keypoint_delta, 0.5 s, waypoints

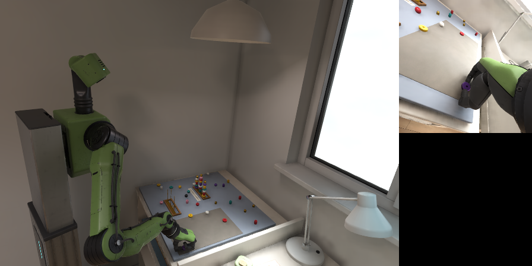R -8 850 836, 2 100 1, 93 -3 37, 10, tips 17 28 106, 18 62 108, 6 44 74, -10 40 66. Base. Camera 1624, 2 33 94, 100 -7 0

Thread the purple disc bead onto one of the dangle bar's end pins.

R509448537514499488505498482t501503499i501497498m500500494r500501494 B500500500
